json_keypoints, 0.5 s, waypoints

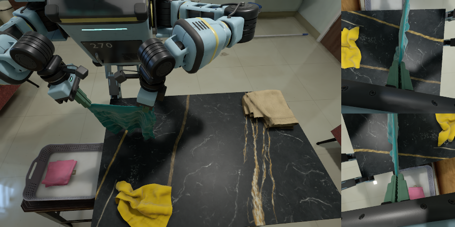R 454 -46 1002, 0 24 -97, 100 0 0, 2. L 484 154 1000, -6 -21 -97, -97 25 0, 3. Base. Camera 849 206 1471, -58 5 -81, 7 100 1
{"right": {"points": [454.2, -75.6, 1118.5, 442.7, -46.5, 1002.1, 464.5, -46.5, 1002.0]}, "left": {"points": [491.5, 179.3, 1117.2, 473.4, 156.4, 1000.3, 495.2, 150.7, 1000.2]}, "base": [0.0, 0.0, 0.000]}

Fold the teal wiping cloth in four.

{"right": {"points": [462.6, -90.9, 1147.7, 451.4, -64.6, 1030.7, 472.6, -64.5, 1030.6]}, "left": {"points": [468.9, 171.0, 1146.0, 458.2, 146.0, 1028.7, 478.2, 145.6, 1028.6]}, "base": [0.1, -0.2, 0.000]}
